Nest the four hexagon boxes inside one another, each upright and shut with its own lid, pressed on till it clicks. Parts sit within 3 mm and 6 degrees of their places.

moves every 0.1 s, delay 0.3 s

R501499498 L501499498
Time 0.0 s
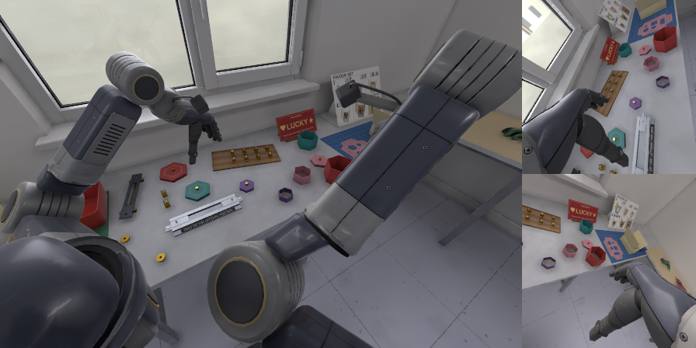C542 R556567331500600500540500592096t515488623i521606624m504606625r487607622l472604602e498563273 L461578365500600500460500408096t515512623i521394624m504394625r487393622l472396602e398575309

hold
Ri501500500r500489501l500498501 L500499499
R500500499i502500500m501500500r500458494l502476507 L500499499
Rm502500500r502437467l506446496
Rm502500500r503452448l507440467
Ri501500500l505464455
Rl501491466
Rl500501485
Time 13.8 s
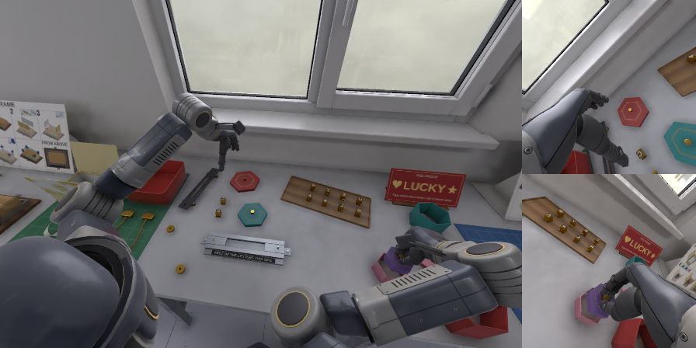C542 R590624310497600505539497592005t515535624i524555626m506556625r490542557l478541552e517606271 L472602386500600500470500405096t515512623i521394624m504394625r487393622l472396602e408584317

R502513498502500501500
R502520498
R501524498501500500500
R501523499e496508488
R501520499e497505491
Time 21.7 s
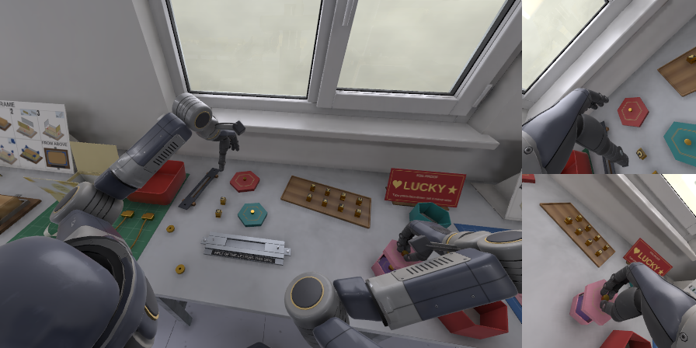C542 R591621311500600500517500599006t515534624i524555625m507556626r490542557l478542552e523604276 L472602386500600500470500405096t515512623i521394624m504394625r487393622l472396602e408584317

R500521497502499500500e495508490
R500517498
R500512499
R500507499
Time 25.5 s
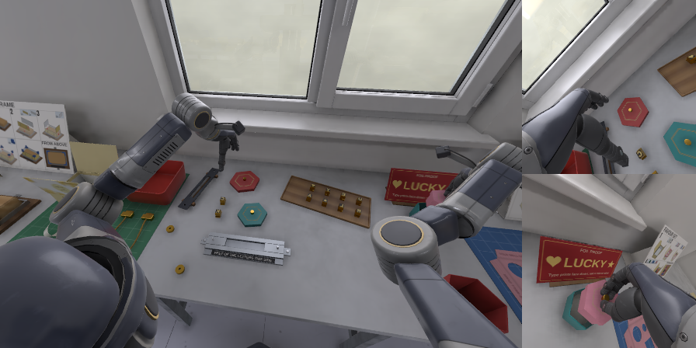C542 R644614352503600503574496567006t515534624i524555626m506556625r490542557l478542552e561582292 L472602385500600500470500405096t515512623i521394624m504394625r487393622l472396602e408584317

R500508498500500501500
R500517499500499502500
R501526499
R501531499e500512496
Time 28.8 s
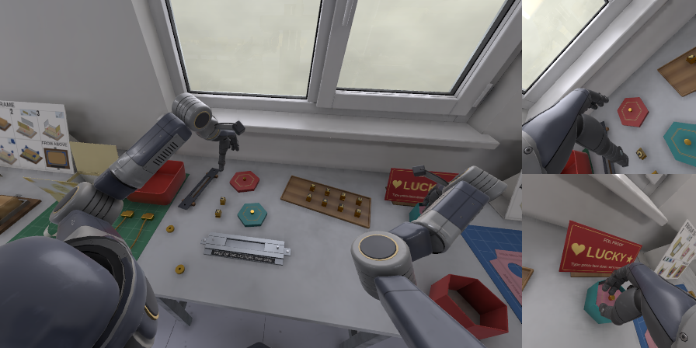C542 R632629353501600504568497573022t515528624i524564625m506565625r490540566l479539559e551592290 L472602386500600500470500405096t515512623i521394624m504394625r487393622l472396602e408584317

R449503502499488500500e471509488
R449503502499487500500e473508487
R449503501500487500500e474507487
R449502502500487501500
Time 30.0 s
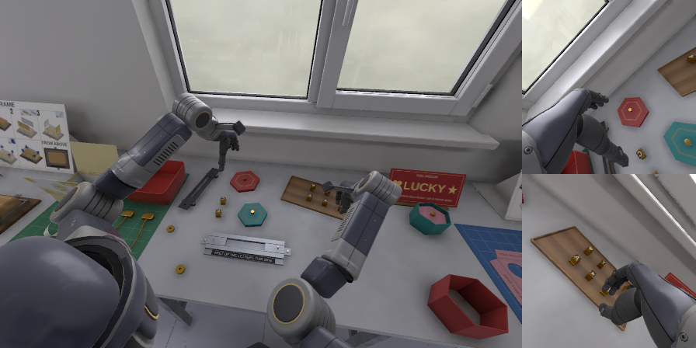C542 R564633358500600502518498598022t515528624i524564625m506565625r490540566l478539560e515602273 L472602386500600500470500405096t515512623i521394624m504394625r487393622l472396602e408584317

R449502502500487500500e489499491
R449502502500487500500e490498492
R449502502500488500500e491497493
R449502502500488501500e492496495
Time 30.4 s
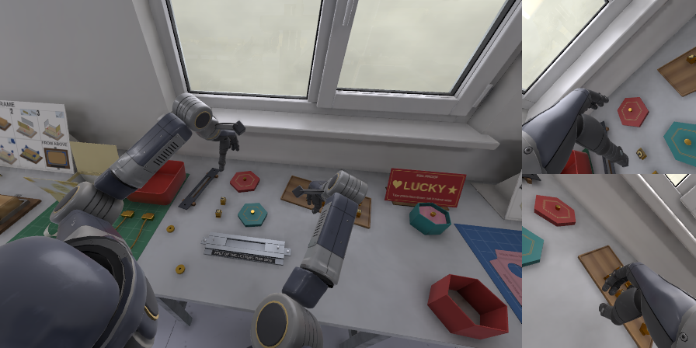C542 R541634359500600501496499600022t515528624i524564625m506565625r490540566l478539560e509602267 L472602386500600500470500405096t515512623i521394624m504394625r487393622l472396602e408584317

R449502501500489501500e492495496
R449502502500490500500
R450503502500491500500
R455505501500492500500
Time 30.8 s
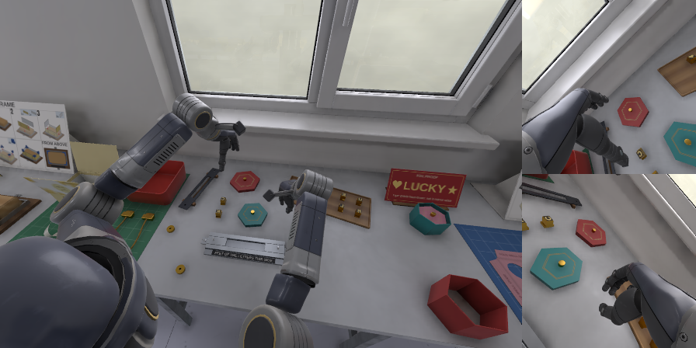C542 R518635360500600500477500597022t515528624i524564625m506565625r490540566l478539560e504601264 L472602386500600500470500405096t515512623i521394624m504394625r487393622l472396602e408584317

R469510500500495500500
R484513500500497501500
R495509499
hold
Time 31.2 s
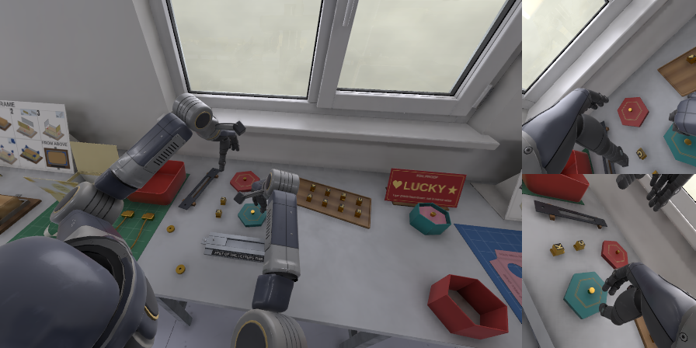C542 R496637362501600500464500593022t515528624i524564625m506565625r490540566l478539560e502599263 L472602386500600500470500405096t515512623i521394624m504394625r487393622l472396602e408584317

hold
hold
R500504499
R500508499t500504500i500497500m500497500
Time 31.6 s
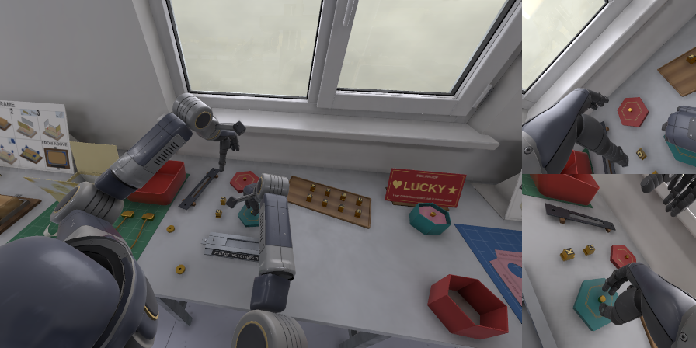C542 R492641362500600500461500592022t515528624i524564625m506565625r490540566l478539560e502600262 L472602386500600500470500405096t515512623i521394624m504394625r487393622l472396602e408584317

R501508499m500496500
R501506499t500504500i500496500m500496500
Rt500504500i500496500m500496500
Rt500504500i500496500m500496500
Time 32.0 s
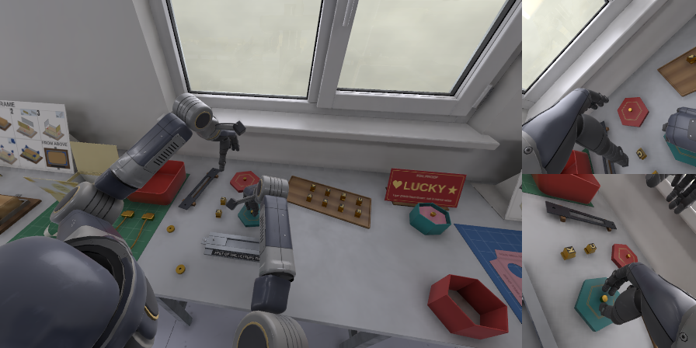C542 R491643362500600500461500592018t515530624i524563625m506564625r490540566l478539560e503601262 L472602386500600500470500405096t515512623i521394624m504394625r487393622l472396602e408584317

Rt500504500i500496500m500496500
Rt500504500i499496500m500496500
Rt500501500i499500500m500499500
Rt501506498i499499499m500498499r500500499l501500499
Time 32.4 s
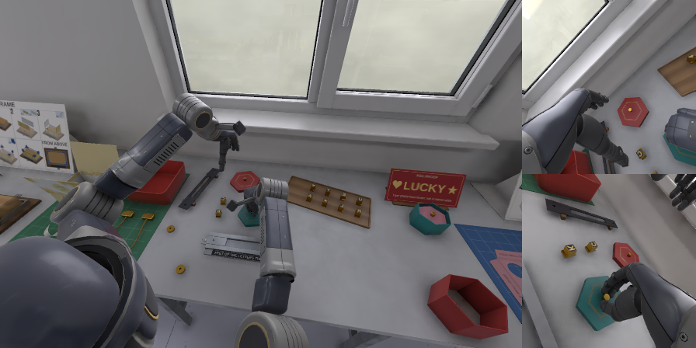C542 R492644362500600500461500592008t515535624i524558625m506558625r490540566l478539560e503601262 L472602386500600500470500405096t515512623i521394624m504394625r487393622l472396602e408584317

Rt501508497i499498499m500498498r500500497l501501497
Ri499496499m500496499 Lr500502500
Rm500496499r500500497l501500497 Li501500500m501500500r500520501l501508504
Rr500500497l500500498 Li502500500r501552487l503537506
Ri500496499l500500498 Li502500500m502500500r502561457l507560486
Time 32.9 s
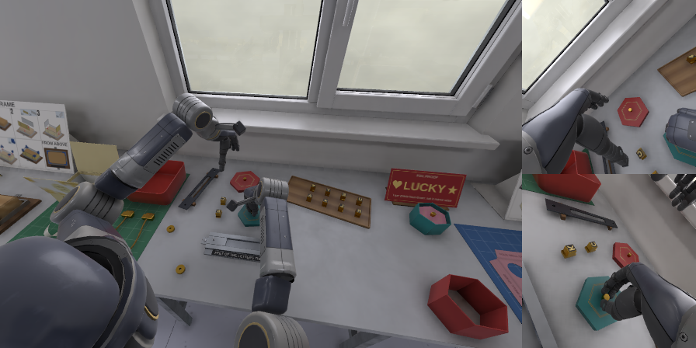C542 R492644362500600500461500592007t515536624i524558625m506558625r490540565l479539558e503601262 L472602386500600500470500405096t515512623i521394624m504394625r487393622l472396602e408584317

Rr500500497l500500498 Lr502539448l506551460
Lr502512463l507523456
Rr500501498l500501498 Lr501501489l501504476
Lr500500498l500500492
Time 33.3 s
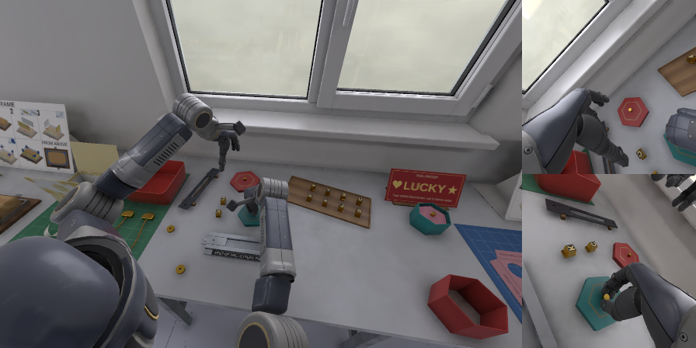C542 R492644362500600500461500592006t515536624i524557625m506557625r490540561l479540555e503601262 L472602386500600500470500405096t515512623i523395624m505394625r489448604l472438606e408584317

L501501500t500496501i500507501m500504500r500500497l500499495
Rt500507498i499497499r500501499l500501499 L503509504500499500500t500488501i500515501m500512500
L506519510i501514500m500512500
L510530518500497500500t500487500i501511500m500512500
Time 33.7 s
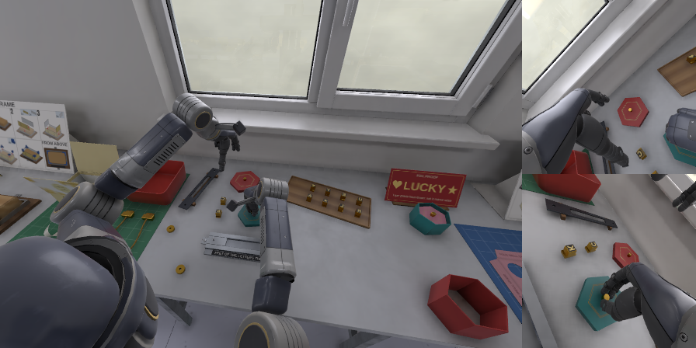C542 R492644362500600500461500592006t515536624i524557625m506557625r490541559l478540553e503601262 L472602386500600500470500405096t515512623i523394624m506394625r490460570l479462564e408584317

L512538523501496500500t500488500i500512500m500512500
L513542525501496500500t500487500i500513500m500512500e518514507
Re498497500 L513543525500495500500t500487500i500512500m500512500e519511508
R500500498 L513542524501495500500t500489500i500512500m500512500e521511508
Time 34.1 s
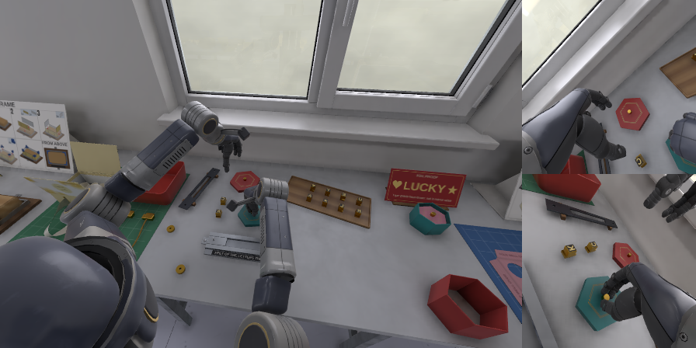C542 R492644362500600500461500592006t515536624i524557625m506557625r490541558l478541552e503601262 L475610391500600499472499404075t515499624i524411625m506407625r490460566l479461560e412588318

L512541521501496500500t500490500i500512500m500512500e521511507
L508534514t500491500i500505500m500512500
L504525507501498500500t500491500i500504500m500505500
L501512502t500497500m500504500
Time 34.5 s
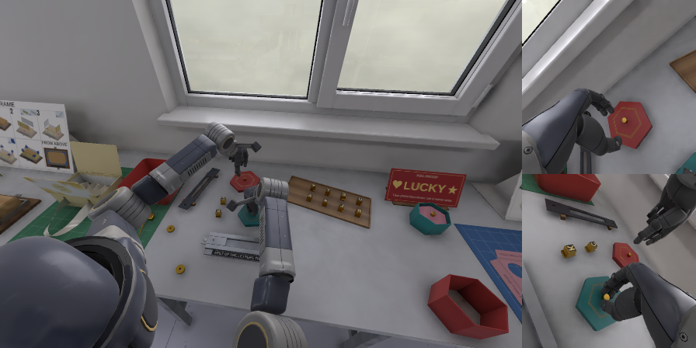C542 R491644362500600500461500592006t515536624i524557625m506557625r490541558l478541552e502601262 L480629402500600499479499402042t515483624i524427625m506423625r490460566l479461560e420593321

Lt500497500
L500499499t500496499i499503499m500504499r500499499l500500499
Lt500498500i499500500m500501500r500499500l500501500
Li500499500
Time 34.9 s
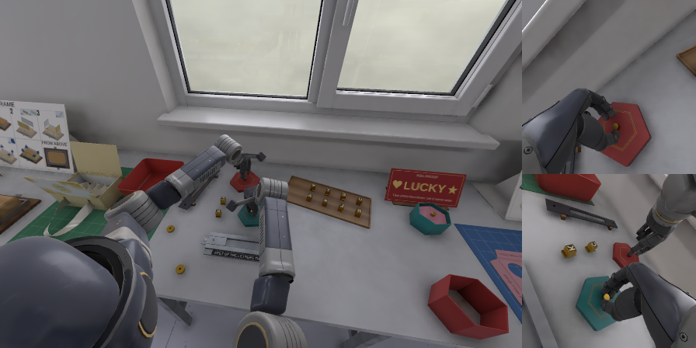C542 R491644362500600500461500592006t515536624i524557625m506557625r490541558l478541552e502601262 L482641406500600499481500402024t515473624i524435626m506433625r490460566l479461560e425597322

L500503498
L500506498t500497500i501504500m500504500
L499507498t500495500m500505500
L499506498t500495500i500505500m500505500
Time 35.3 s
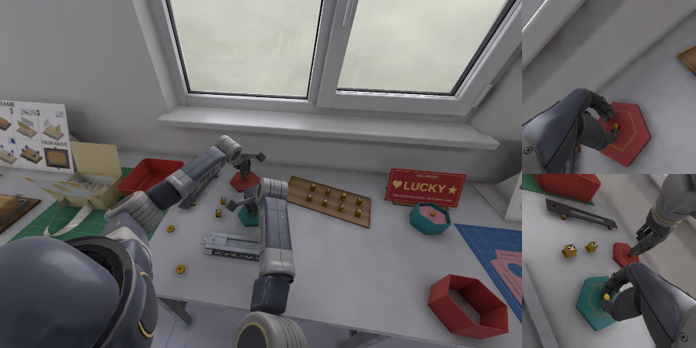C542 R491644362500600500461500592006t515536624i524557625m506557625r490541558l478541552e502601262 L482641407500600500481500402020t515471624i523436625m506436625r490459566l479461560e425597322

L500503498t500496500i500505500m500505500
Lt500496500i500505500m500505500
Lt500495500i500505500m500505500
Lt500498499i499501499m500501499
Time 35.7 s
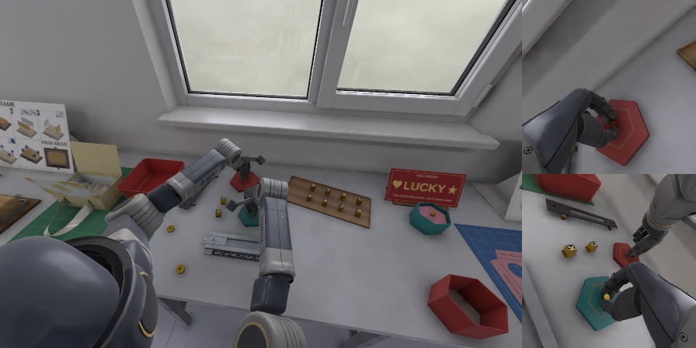C542 R491644362500600500461500592006t515536624i524557625m506557625r490541558l478541552e502601262 L482644406500600500481500402012t515467624i524440625m506440625r490459566l479461560e425598321

Lt500494498i499503499m500502498r500500499l500499499
Lt501492497m500503498r500500497l501500497
R501498499 Li499504499l501500497
R503488499500501500500 Lm500504499r500500497l501500497
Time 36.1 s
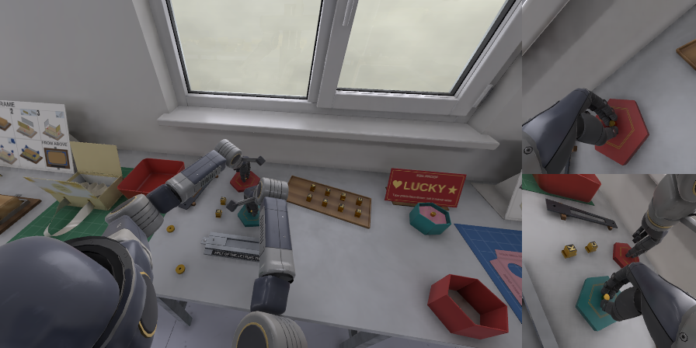C542 R491644362500600500461500592006t515536624i524557625m506557625r490541558l478541552e502601262 L482644406500600500482500402007t515466625i524443626m506444626r490459566l479461560e425599321

R507477499500502500500 Lt500493498i499505498r500500497l500500497
R517471498500504500500
R530470497500506500500 Lr500500497l500499498
R542478496500507500500e501496504
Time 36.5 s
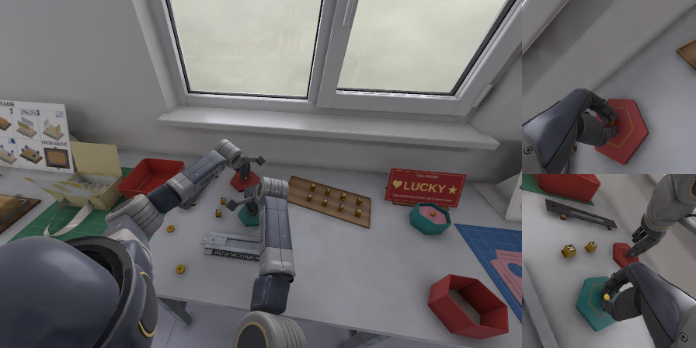C542 R492643362500600500462500592006t515536624i524557625m506557625r490541558l478541552e502600262 L482644406500600500481500402006t515465624i524443626m506444625r490460563l479461557e425598321

R550488496500508500500e505500506
R553493496500510500500e508502507 Li499504499r499499498l500499499
R553494496500510500500e510502509
R553493496500510500500e511501511
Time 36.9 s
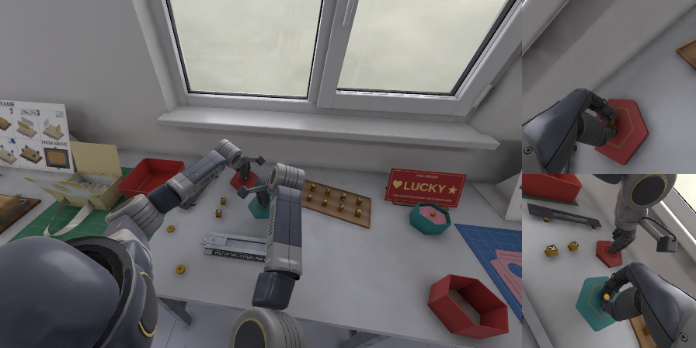C542 R504631361500600500469500595006t515536624i524557625m506557625r490541558l478541552e501598263 L482644406500600500481500402006t515465624i524444625m506444626r491460559l479460554e425599321

R553493496500511500500m499496498r499501500e512500512
R553494496500512500500e512498513
R553494496500512499500e514497514
R552493496500511499500e515497515
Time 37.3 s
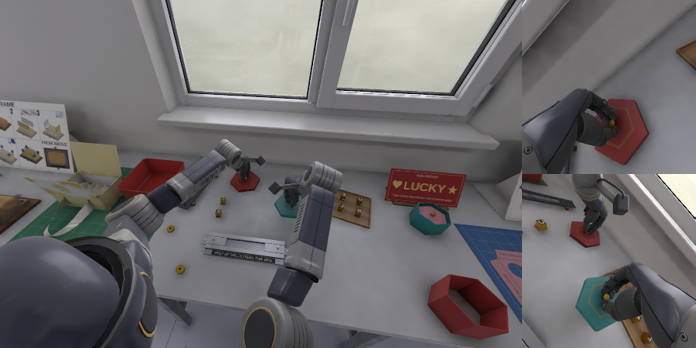C542 R527629360499600500484500599006t515536624i524557625m506557625r490541558l478541552e505599267 L482644406500600500481500402006t515465624i524443626m506444626r490459558l478459553e425598321

R552493496500512500500e517496516
R553494496500512500500e519495517
R553493496500512500500e520494517
R553494495500512500500e522494517
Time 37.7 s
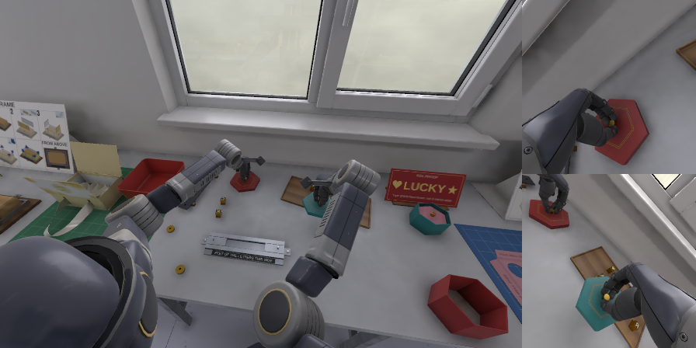C542 R550626358500600500502500600006t515536624i524557625m505556625r489542558l478541552e511598272 L482644406500600500481500402006t515465624i524443626m506444626r490459558l478459553e425599321

R552494495500512500500e523493516
R552494496500512499500e525492516
R552493496500512499500e527491516
R553493496500512500500e529491515
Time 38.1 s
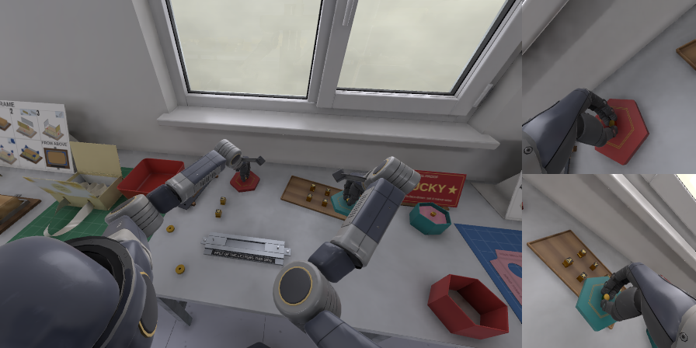C542 R574623357499600500521500598006t515536624i524557625m505556625r489542558l478541552e519596279 L482644406500600500481500402006t515465624i524443626m506444626r490459558l478459553e425599321

R553493496501512500500e531490514
R552494496501511500500e533490512
R552494495500510500500e535489511
R553494495500510499500e537489509
